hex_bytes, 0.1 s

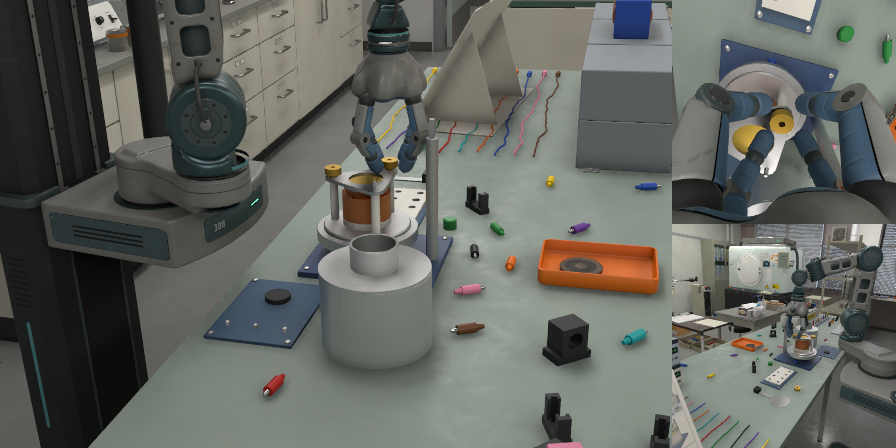R 64 418 1251, 0 100 0, 68 0 -74, 38, tips 0 -29 157, 29 0 158, 0 29 158, -28 0 157. Base. Camera 567, -2 39 92, 100 4 0

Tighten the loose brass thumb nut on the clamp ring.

8008008007F780853FC2B800800800800800800800800800800800800800800800
